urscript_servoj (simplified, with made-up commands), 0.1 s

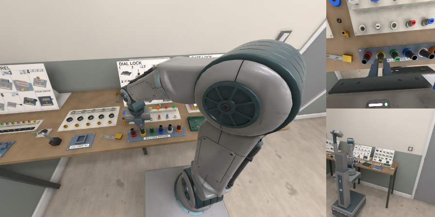R joints -6 3 32 124 -2 54 39, 346 218 81, 0 0 -100, 1 -100 0, 13. Torso joints 400. Base. Head -7 46. Camera 4 141 562, 69 -8 -72, -11 -99 0
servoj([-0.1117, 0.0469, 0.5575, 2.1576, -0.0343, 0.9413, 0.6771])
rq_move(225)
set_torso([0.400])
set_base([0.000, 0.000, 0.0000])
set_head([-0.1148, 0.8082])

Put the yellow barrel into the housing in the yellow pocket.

servoj([-0.1142, 0.0569, 0.5577, 2.1676, -0.0408, 0.9221, 0.6846])
rq_move(255)
set_head([-0.1138, 0.8083])
